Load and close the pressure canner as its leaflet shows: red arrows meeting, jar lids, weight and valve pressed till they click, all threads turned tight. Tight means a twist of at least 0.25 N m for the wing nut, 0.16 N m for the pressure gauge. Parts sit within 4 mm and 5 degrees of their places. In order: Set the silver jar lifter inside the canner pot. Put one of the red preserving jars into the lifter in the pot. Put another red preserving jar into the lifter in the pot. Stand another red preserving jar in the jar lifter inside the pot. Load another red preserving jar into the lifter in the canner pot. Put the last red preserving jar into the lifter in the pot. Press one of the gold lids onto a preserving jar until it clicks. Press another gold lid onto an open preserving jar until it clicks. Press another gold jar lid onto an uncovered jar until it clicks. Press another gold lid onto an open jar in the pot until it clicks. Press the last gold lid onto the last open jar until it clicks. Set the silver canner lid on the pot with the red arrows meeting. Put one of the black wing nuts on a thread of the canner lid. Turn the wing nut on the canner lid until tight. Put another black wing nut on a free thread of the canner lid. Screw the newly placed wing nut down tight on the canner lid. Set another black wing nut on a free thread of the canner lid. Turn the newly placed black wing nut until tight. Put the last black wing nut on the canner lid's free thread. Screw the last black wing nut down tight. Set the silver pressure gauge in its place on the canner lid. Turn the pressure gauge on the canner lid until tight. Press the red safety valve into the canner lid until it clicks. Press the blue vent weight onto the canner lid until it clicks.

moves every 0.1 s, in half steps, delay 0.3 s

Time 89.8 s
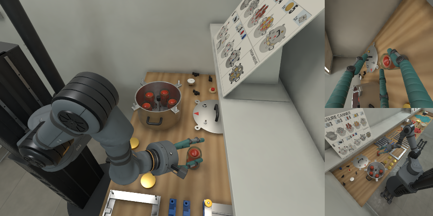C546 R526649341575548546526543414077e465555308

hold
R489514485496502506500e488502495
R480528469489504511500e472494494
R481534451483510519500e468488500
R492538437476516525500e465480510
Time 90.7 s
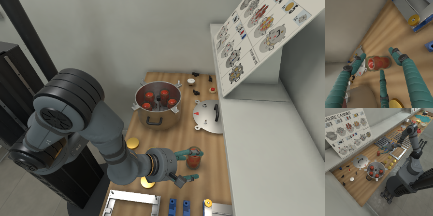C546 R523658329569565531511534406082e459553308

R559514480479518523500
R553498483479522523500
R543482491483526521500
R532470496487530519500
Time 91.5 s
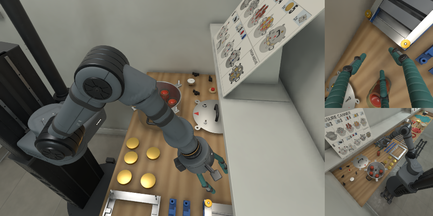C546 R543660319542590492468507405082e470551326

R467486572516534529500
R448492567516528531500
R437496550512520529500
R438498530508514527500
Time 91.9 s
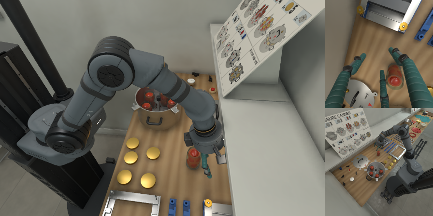C546 R542655330525596493445508417082e473551333

R449498515507508520500
R464498506505504512500
R480498501
hold
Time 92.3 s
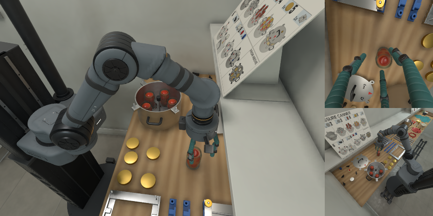C546 R529654340504600498432502426082e475550338

R500502500500500502500
hold
hold
R500502500500500500460
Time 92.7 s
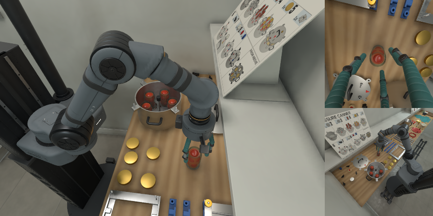C546 R525653340501600500431501427082e474550337

R500504500500500500460
R500504500500500500460
R500502500500500500463
hold
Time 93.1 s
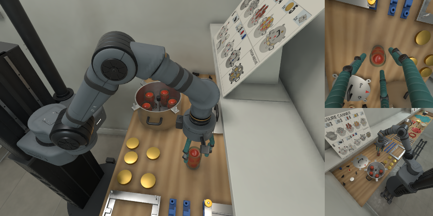C546 R525654340500600500431500427080e474550337

hold
hold
hold
R498478500
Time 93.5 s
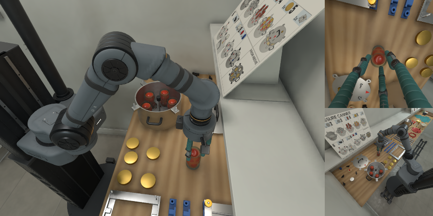C546 R525654340500600500431500427051e474550337

R496454504
R485434523
R467428548500502500500
R454424567
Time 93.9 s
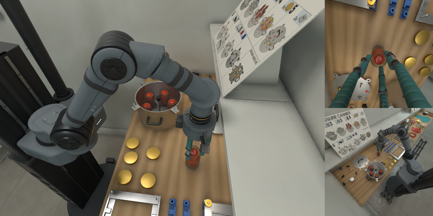C546 R525651340500600500431500427050e474550337

R449424577500502500500
R445428579
R443430581500502502500
R443434583500504502500
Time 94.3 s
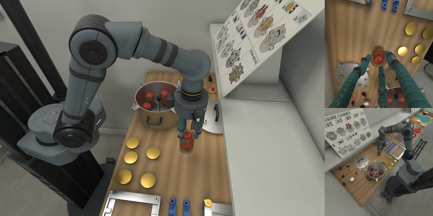C546 R516633353501600500430501428050e460541343

R444440587
R448450595500502502500
R452460601500504502500
R459478608502504500500
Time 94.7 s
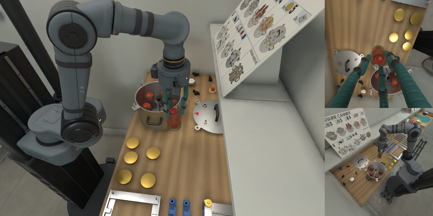C546 R505621369501600500429500430050e452537347

R466504600502504500500
R480548561
R493584520
R500598498
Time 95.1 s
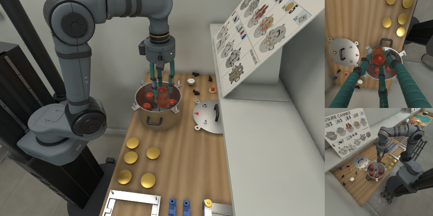C546 R494615394501600500426500432050e447536359

R500592494
R498578498
R500564498
R500546498
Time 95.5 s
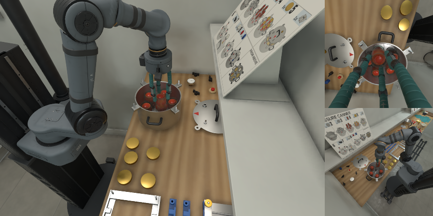C546 R494635396500600500426500432050e452538362

R500530498
R500514498
hold
hold
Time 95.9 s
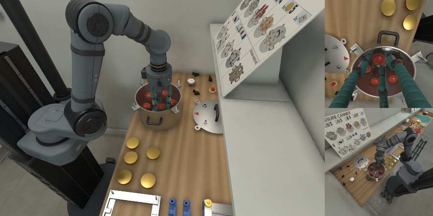C546 R494645397500600500426500432050e455539364

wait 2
R500500500
R498506500
R496510500
R496508500
R498508500
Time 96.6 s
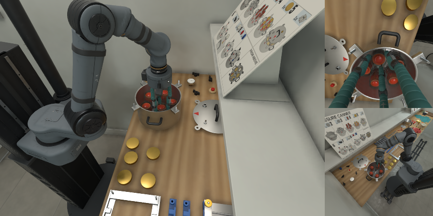C546 R494647396500600500426500432050e456540365

R500510500
R500510500
R500508500
R500508500
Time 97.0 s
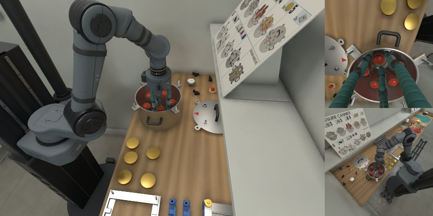C546 R493649396500600500426500432050e457540366

R500508500
hold
hold
R498504500500502500510
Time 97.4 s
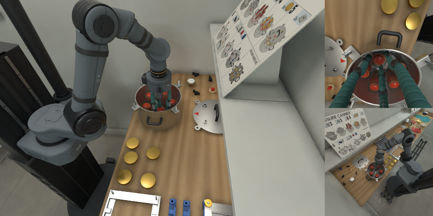C546 R493652396500600500427500432050e458541367

R498502500
hold
R500498500
hold
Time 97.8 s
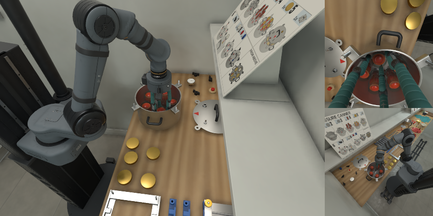C546 R493652396500600500426500433055e458541367

hold
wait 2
R500476500
R500452500
R500432500
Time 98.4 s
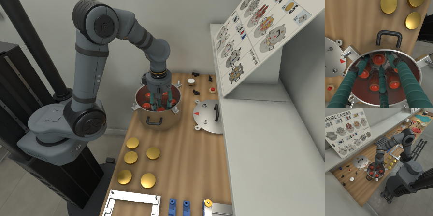C546 R493652396500600500426500433061e458541367

R498426494
R492444461500506502500
R483468425500512504500
R480494399500516504500
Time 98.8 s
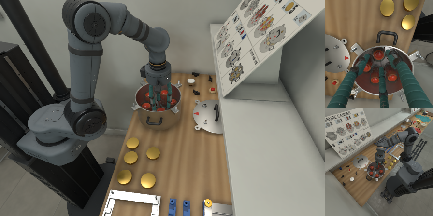C546 R493638396501600501426501433061e452538362

R483512389500516502500
R485530389500516500500
R485540391500516500500
R485548393498516502500
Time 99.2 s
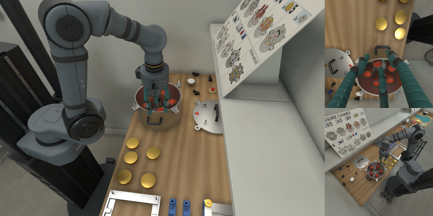C546 R489636376499600501419500441061e445535348

R485554395498516502500
R484556399498516500500
R484554401496514498500
R484550407496514498500
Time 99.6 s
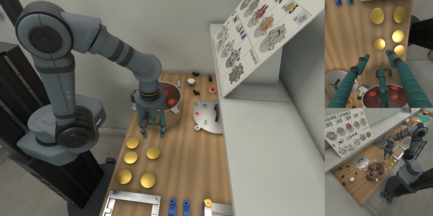C546 R486645355499600502413500450061e442535340

R483546417498512500500e515514455
R486538431498510500500e509516454
R490530443498508498500e505514460
R493522459498506498500e502510472
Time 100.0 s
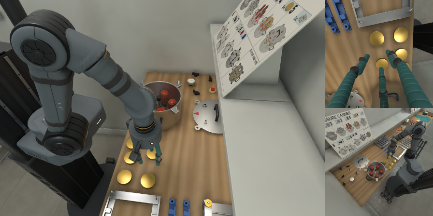C546 R482657334499600501408499460061e445537332

R494514474
R497506488500502500500
hold
R500500500
